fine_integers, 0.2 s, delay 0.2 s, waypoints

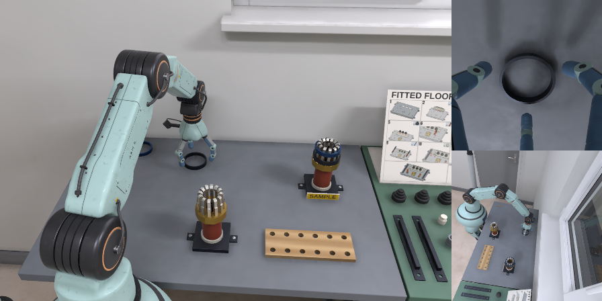R 591 -117 894, 0 1 -100, 77 -64 -1, 100, tips 0 -58 147, 50 29 147, -50 29 147. Base. Camera -472 -295 1755, 78 5 -62, 6 -100 -1
59116,-11694,89355,-28376,-13297,-21,9961,0,-5756,14655,5032,2900,14684,-5006,2885,14659,0,0,0

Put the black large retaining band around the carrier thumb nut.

59166,-11665,87658,-28384,-13308,-21,10004,0,-5773,14654,5073,2893,14669,-5001,2942,14650,37,-28,3
